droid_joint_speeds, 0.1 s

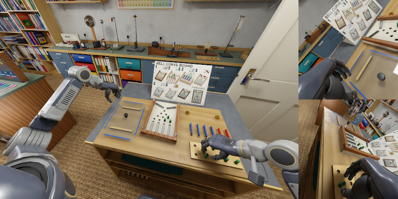R joints 88 53 -81 121 81 -80 -29, 369 -211 65, 4 5 -100, 56 83 6, 24, tips 15 28 125, 23 67 125, 6 67 125, -10 40 66, -22 40 59. L joints 61 72 -58 84 74 -82 -12, 551 333 151, 0 0 -100, -91 42 0, 39, tips 15 -20 124, 21 -74 125, 4 -74 125, -12 -74 122, -28 -76 109. Torso joints 554. Base. Camera 116 18 564, 74 16 -65, 21 -98 0

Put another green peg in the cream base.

[0.06, -0.05, -0.07, 0.00, -0.04, 0.02, -0.05, 0.76, 0.000, 0.015, 0.000, -0.007, -0.014, 0.000, 0.000, -0.023, 0.000, 0.000, 0.000, 0.000, 0.000, 0.000, 0.000, 0.00, 0.00, 0.00, 0.00, 0.00, 0.00, 0.00, 0.59, 0.000, 0.000, 0.000, 0.000, 0.000, 0.000, 0.000, 0.000, 0.000, 0.000, 0.000, 0.000, 0.000, 0.000, 0.000, -0.001, 0.000, 0.000, 0.00]
